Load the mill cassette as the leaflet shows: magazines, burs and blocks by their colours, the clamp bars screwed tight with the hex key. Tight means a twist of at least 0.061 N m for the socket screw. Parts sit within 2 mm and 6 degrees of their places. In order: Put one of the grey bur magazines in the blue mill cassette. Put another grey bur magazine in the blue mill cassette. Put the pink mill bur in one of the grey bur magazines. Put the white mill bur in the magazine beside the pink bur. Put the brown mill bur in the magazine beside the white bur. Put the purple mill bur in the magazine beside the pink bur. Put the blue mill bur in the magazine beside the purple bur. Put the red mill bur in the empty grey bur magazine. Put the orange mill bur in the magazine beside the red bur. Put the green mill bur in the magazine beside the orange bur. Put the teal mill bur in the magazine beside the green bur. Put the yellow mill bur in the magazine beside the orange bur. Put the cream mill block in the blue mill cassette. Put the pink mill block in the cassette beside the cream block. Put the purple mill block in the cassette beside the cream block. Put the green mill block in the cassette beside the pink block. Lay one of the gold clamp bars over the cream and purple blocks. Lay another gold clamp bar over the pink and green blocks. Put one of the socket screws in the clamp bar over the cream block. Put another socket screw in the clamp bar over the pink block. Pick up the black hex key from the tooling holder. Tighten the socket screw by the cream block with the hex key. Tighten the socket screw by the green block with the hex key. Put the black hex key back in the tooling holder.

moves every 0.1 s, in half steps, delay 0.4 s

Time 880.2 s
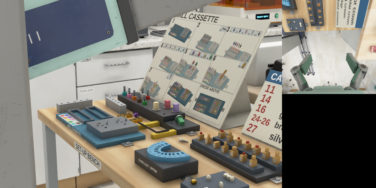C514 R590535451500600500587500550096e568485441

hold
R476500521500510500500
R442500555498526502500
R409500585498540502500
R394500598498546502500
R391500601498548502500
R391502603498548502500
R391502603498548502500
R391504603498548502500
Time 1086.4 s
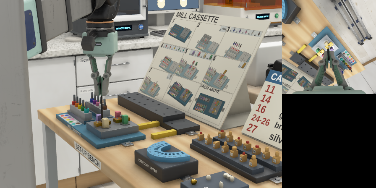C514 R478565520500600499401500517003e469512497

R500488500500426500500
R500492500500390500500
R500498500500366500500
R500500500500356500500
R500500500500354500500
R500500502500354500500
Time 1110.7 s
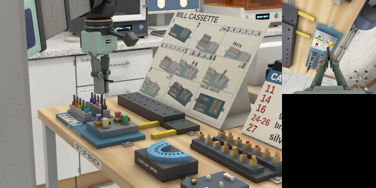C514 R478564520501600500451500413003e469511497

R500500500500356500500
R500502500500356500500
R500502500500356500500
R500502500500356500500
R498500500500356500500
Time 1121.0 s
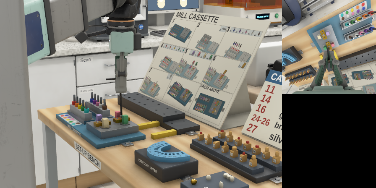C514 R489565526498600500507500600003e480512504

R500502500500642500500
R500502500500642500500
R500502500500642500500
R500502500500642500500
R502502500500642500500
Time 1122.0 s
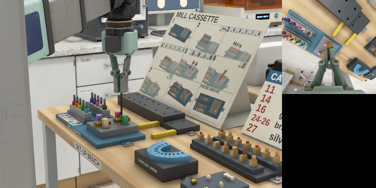C514 R489566526501600501582500442003e479512503

R500500500502642500500
R500500500500642500500
R500500500500642500500
R500500500500642500500
R500500500502642500500
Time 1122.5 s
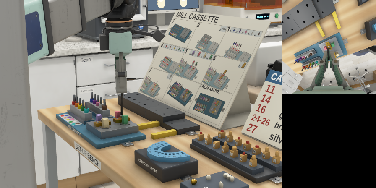C514 R489566526502600500490500401003e478512504

R498500500502644500500
R498500500502644500500
R500500500500636500500
R500500500500596500500
hold
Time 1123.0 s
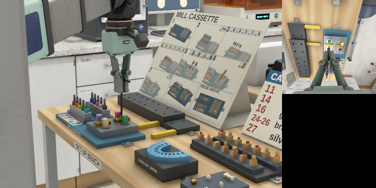C514 R489566526501600498408500460003e479512504

hold
R500500500500504500500
hold
hold
R500492500500484500500
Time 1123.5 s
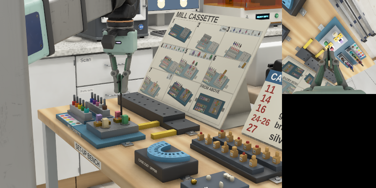C514 R489566526500600499402500521003e479512504

R500486500500464500500
R500486500500424500500
R500492500500390500500
R500498500500366500500
R500500500500358500500
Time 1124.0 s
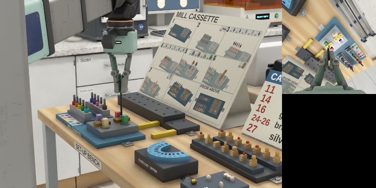C514 R489565526500600499401500514003e479511504

R502500500500354500500
R502500500500354500500
R502500500500352500500
R500500500500352500500
R500500500500352500500
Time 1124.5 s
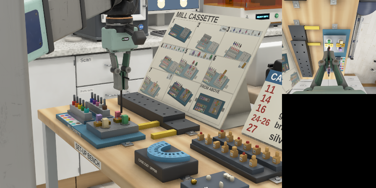C514 R489564526501600499429500430003e479510504

R500500502500354500500
R500500500500354500500
R500500500500352500500
R500500500500352500500
R500500500500352500500
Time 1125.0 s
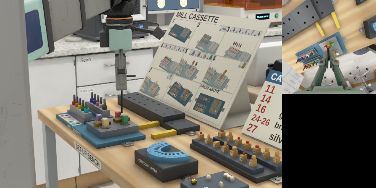C514 R489564526501600500519500402003e479510503

R498500502500354500500
R498500500500354500500
R498500500500352500500
R500502500500352500500
R500502500500352500500
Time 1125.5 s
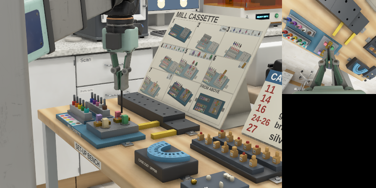C514 R489564526500600502598500482003e479510503

R500500500500354500500
R500500500500352500500
R500500500500352500500
R500500500500352500500
R500502498500362500500
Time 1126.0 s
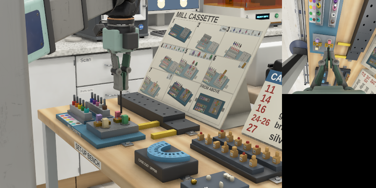C514 R489564526499600501561500579003e480510503

R500506498500402500500
R500512500500456500500
R500512500500532500500
R500508500500592500500
R500502500500632500500
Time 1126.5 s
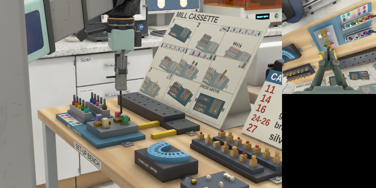C514 R489564526499600499471500596003e480510504

R500502500500646500500
R500502502500650500500
R500502502500650500500
R500502502500650500500
R500502500500652500500
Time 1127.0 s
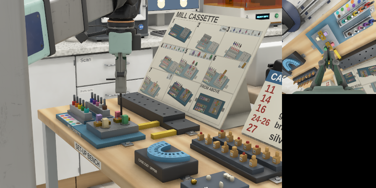C514 R489566526498600500523500597003e480512504

R500502500500652500500
R500500500500652500500
R500500500500650500500
R500500500500650500500
R500500500500650500500
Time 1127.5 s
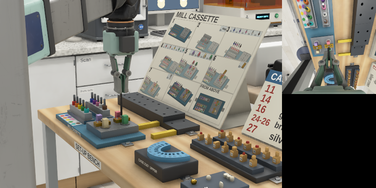C514 R489566526499600501595500532003e480512503

R500500500500652500500
R500500500500652500500
R500500500500652500500
R500500500500650500500
R500500498500650500500
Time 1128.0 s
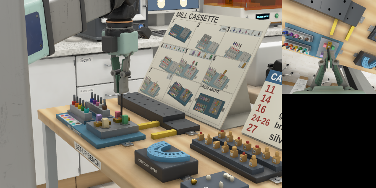C514 R489566526501600501562500422003e479512503

R500500498502650500500
R500500500502652500500
R500500500500652500500
R500500500500652500500
R500500500500652500500
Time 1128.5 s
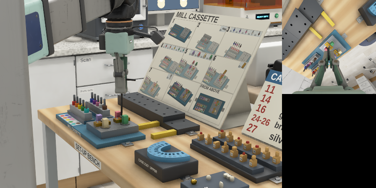C514 R489566526501600499457500410003e479512504

R498500500500642500500
R500500500500602500500
hold
R500500500
hold
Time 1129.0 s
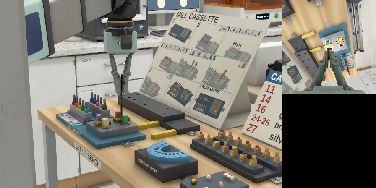C514 R489566526500600498400500499003e479512504

hold
hold
R500492500500486500500
R500486500500464500500
R500486500500426500500
R500492500500390500500
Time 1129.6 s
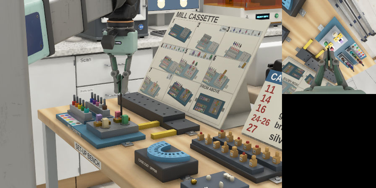C514 R489566526499600498402500522003e480512504

R500498500500366500500
R500498500500356500500
R500500500500354500500
R502500500500354500500
R502500500500354500500
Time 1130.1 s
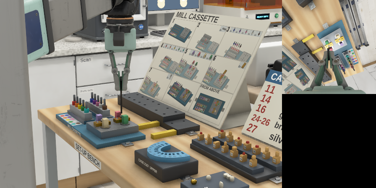C514 R489564526500600498403500476003e479510504

R500500500500352500500
R500500502500352500500
R500500502500352500500
R500500502500354500500
R500500500500354500500
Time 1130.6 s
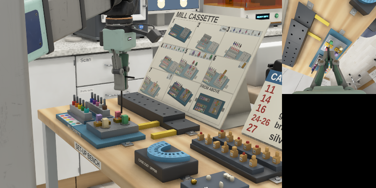C514 R489564526502600500476500403003e479510504

R500500500500352500500
R500500500500352500500
R500502500500352500500
R498502500500354500500
R498500500500354500500
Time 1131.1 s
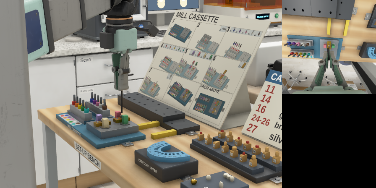C514 R489564526501600501575500434003e479510503

R498500500500352500500
R500500500500352500500
R500500500500352500500
R500500500500352500500
R500500500500352500500
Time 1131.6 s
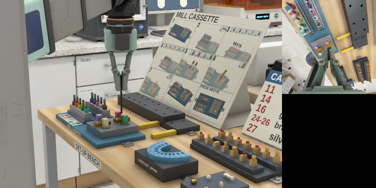C514 R489564526499600502597500525003e479511503

R500500500500354500500
R500502498500362500500
R500508498500402500500
R500514498500456500500
R500512500500532500500
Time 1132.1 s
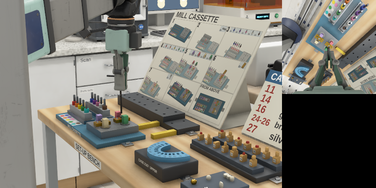C514 R489564526498600500511500599003e480511504

R500506502500592500500
R500502502500630500500
R500500502500646500500
R500500500500650500500
R500500500500652500500
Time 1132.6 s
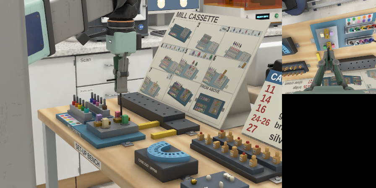C514 R489566526498600499473500596003e480512504

R500500500500650500500
R500500500500650500500
R500500500500650500500
R500500500500652500500
R500500500500652500500
